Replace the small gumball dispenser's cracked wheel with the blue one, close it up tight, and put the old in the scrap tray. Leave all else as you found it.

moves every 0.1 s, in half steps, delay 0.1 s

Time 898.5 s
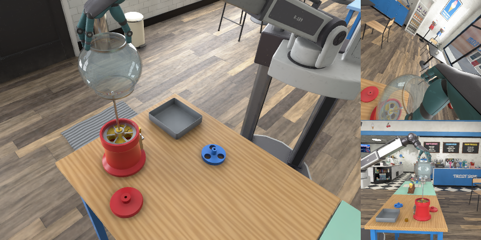C542 R458577401500600500410500456092t515492622i521599621m504600623r487597619l472595602e504537424

R553550423498492499500
R549564429499492497500
R543572435501490498500
R541576438500488500500
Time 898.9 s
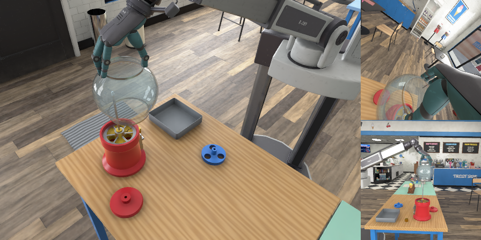C542 R469589385500600500413500450092t515492622i521599621m504600623r487597619l472595602e512549412

R541578441500488500500
R539580444500490500500
R536582445500490500500
R536584445498490499500
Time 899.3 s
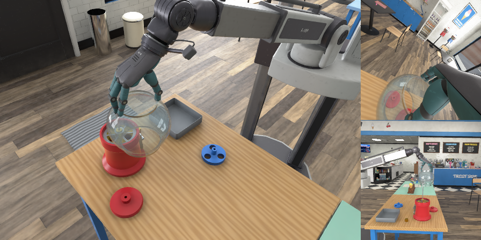C542 R478607372500600501418500443092t515492622i521599621m504600623r487597619l472595602e519565403

R537584448498490499500
R537584448500490500500
R537582448500492500500
R537584448500492500500
